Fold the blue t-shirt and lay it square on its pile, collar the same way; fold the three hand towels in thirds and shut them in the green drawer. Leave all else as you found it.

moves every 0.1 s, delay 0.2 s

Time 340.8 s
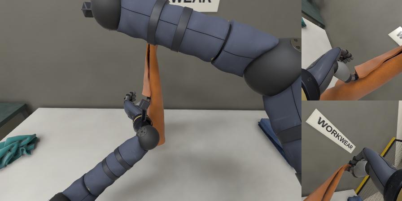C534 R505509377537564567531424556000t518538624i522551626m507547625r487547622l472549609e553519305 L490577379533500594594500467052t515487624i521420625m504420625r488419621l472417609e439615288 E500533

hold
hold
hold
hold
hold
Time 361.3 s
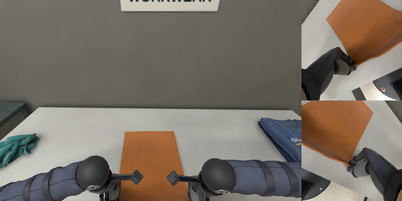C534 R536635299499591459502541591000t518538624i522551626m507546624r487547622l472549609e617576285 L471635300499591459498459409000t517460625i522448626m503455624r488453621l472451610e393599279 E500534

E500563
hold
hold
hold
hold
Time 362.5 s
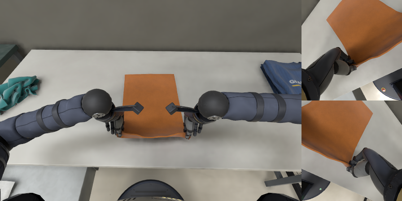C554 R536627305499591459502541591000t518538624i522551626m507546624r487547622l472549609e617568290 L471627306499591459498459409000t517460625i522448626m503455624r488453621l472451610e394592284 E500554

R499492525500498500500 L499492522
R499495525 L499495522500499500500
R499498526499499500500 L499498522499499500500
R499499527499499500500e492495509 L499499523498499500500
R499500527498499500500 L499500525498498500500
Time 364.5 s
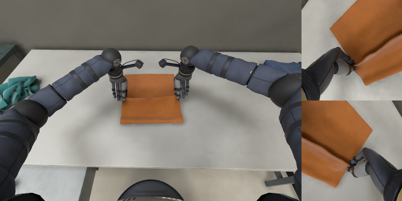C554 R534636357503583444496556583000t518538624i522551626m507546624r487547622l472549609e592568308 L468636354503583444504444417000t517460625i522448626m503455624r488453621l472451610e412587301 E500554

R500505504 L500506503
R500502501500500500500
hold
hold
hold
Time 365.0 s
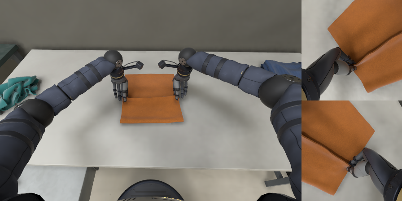C554 R534641360503582443496557582000t518538624i522551626m507546624r487547622l472549609e588571310 L468641357503582443504443418000t517460625i522448626m503455624r488453621l472451610e416588302 E500554

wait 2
R499497504t502535481i497478489m498493496r500502500l500501500 L499496504t503462479i497524488m502506496r500499500l500499500
R499493508t500519491i498492496m498502499r500508500l497508501 L498493508500499500500t501479490i499508497m501496500r499492501l499493501
R499490512502500500500t497496499i500512500m497518502r499518501l497519501 L498490513502499500500t499505498i499490500m499481502r498482502l499481501
R499489515504500500500t497484500i500521499m498525502r500526501l500522500 L499489516504500500500t498518500i499481499m500479502r499476500l500479500
R499488516506500500500t497480501i500520499m498523502r500518500 L499489517505501500500t498522500i499480498m501476501r501481500l501485499
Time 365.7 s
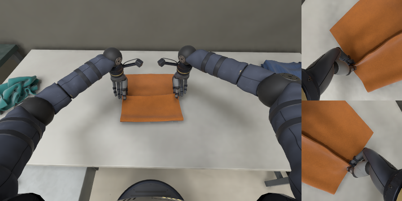C554 R533639363503582443496557582000t518538624i521552626m506548623r487551622l470553610e586570310 L468639359503582443505443418000t517460625i522447627m504452624r487449622l471447610e416587303 E500554

R499490516507501501500t499485501m499513500r501509499 L499490518506501500500t499517501m501487500r501490499e501490506
R499491517508501501500t500494500i500504500m500504500l502504499 L499491518508501501500t500506500i500495500m501494500l501495499
R499492518509501500500t500499500 L499492519510500501500
R498493518511500500500t500501500 L500494519511500500500t500499500i500502500
R498494517511500500500l500501500 L500494519511501500500i500501500
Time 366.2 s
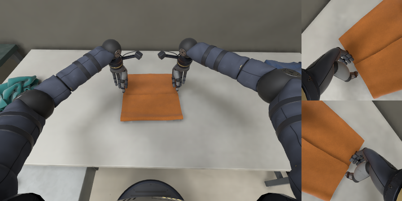C554 R533633372502589454496546589038t515520624i521573625m504573625r488572622l472574609e585568312 L467633369502589453504453412038t515480624i521426625m504427625r487427622l472426609e417582306 E500554

R498495518510501501500 L500494519511501500500
R497496518510501501500 L500495520511500500500
R498498518511500500500e499497501 L499497520511500501500
R498499517511500500500 L499499519510501501500
R498500517510501500500 L500501518509501500500
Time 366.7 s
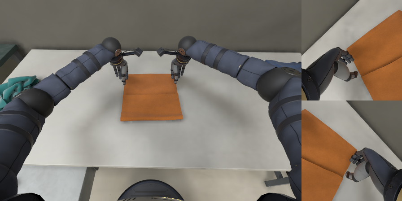C554 R532631383501596472497528596037t515521624i521573625m504573625r488573622l472575609e585567312 L467631381501596473503473404037t515479624i521427625m504427625r487427622l472425609e417581307 E500554

R498503517508501501500 L501503518509500500500
R499505517508501501500 L500506518508500500500
R499508517508501500500 L500508518508501500500
R498510516508500500500 L499510517508501500500
R498511515508500500500 L500511516508500500500
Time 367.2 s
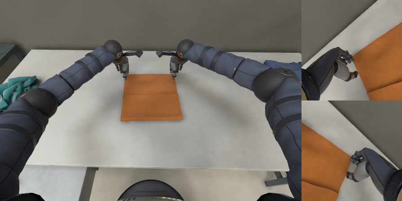C554 R531633393500599489498511599037t515521624i521573625m504573625r488573622l472575609e583568312 L467633392500599488502488401037t515479624i521427625m504427625r487427622l472425609e420582307 E500554

R499510512506501500500 L500509513506500500500
R499507508504501500500 L500507509504501500500
R500503504503500500500 L500504504503500500500
L500501501
L500499500
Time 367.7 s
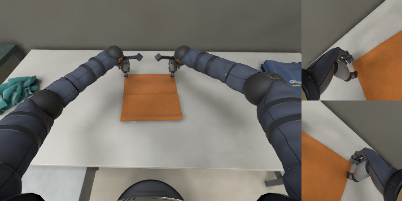C554 R530638400500600499499501600037t515521624i521573625m504573625r488573622l472575609e578571313 L467638399500600499501499400037t515479624i521427625m504427625r487427622l472425609e423584307 E500554

hold
L500500500
R501503501 L500503501
R500507502 L500507502
R499511503 L500511503
R500513503500501500500 L500512504
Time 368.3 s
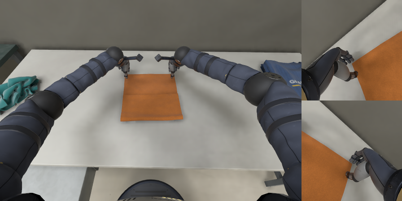C554 R530639401500600500499500600037t515521624i521573625m504573625r488573622l472575609e577572313 L467639400500600500502500400037t515479624i521427625m504427625r487427622l472425609e424585307 E500554

R500511503 L500510503500501500500
R500507502 L500507502
R500503501 L500504501
hold
hold
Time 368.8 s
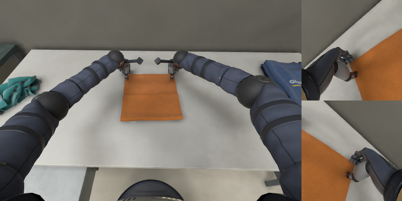C554 R530644402500600500499500600037t515521624i521573625m504573625r488573622l472575609e574575313 L467644402500600500501500400037t515479624i521427625m504427625r487427622l472425609e427586307 E500554

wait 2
R500502500 L499502500
R500503499 L500504500
R500503499 L500505500
R500502500 L500504500
R500503500 L500505499
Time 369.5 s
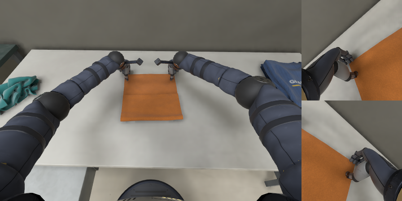C554 R530645402500600500499500600037t515521624i521573625m504573625r488573622l472575609e574575313 L467645402500600500501500400037t515479624i521427625m504427625r487427622l472425609e427586307 E500554

R500503500 L500506499
R500503500 L500507500
R500504501m499500500 Lm500501500
R500504501 L500507499
Rt500499500
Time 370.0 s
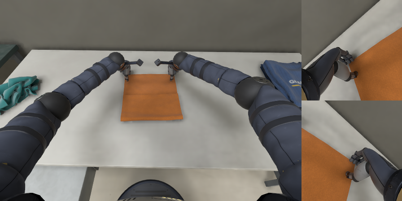C554 R530645403500600500499500600036t515522624i521573625m504573625r488573622l472575609e573576313 L467646402500600501501501400037t515479624i521428625m504427625r487427622l472425609e428587308 E500554

R500504500t500499501i500500501
Lm499500500
Lt501499500
Li501500500
R500505501
Rm501500501
R500505500t500498500 Lm500499500
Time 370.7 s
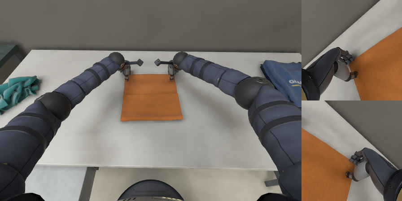C554 R530645403500600501499499600036t515522625i521572626m504573625r488573622l472575609e573576313 L467646402500600501501501400036t515479624i521427625m503428625r487427622l472425609e428587308 E500554

Rt500506499i500493499m500495500r500494500l500495500 Lt501495500i500504500m501505500r500506500l500505500
R500505499m500494500 L500507498
R500505498t500506500i500493500r500494500l500495500 Li500504500r500506500l500505500
R500505497t500504500i500495500m500495500r500494500l500495500 L499507497t501496500i500504500m500504500r500506500l500505500
Rt500504500i500495500m500495500r500494500l500495500 L499507497t501496500i500504500m500504500r500506500l500505500
R501505498t501504500i500494500m500495500r500494500l500495500 L499507497t501496500i500504500m500504500r500506500l500505500
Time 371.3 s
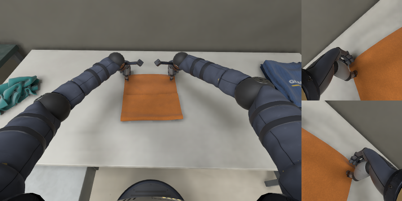C554 R530645402500600501499499600025t514526624i521565626m504567625r488566622l472570609e574576313 L467646402500600501501501400029t514476624i521431625m504433625r487433622l472430609e427587308 E500554

R500505497t501504500i500495500m500495500r500494500l500495500 L499507497t501496500i500504500m500504500r500506500l500505500
R500505497t500504500i500494500m500495500r500494500l500495500 L499507497t500496500i500504500m500504500r500506500l500505500
R500505498t500504500i500494500m500495500r500494500l500495500 L499506498t500496500i500504500m500504500r500506500l500505500
R500505498t500504500i500494500m500495500r500494500l500495500 L499506498t500496500i500504500m500504500r500506499l500505500
R500505498t500505500i500494500m500495500r500494500l500495500 L499506497t500496500i500504500m500504500r500506499l500505500
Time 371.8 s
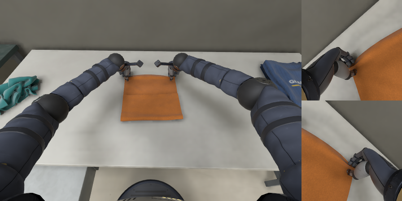C554 R530645401500600501499499600012t515532624i521557626m504559625r488557622l472562609e576576313 L467646400500600501501501400017t515470624i521437625m504439625r487443622l472438609e426588307 E500554

R500505497t501505500i500493499m500495500r500494499l500495500 L499506497t500496500i500504500m500504500r500506500l500505500
R501506497t501506500i500492498m500495500r500495499l501495500 L499507498t500496500i500505500m500504500r500505500l500505500
Rt501507500m500494500l501495500 Lt501496500i500505500m500504500l500505500
Rt501503499i500496499m500494499l500495500 Lt501495500i500505500m500504500l501505500
R500506500t501507498i499495498m500497498l500496500 Lt501494500i500505500m500505500l501504500
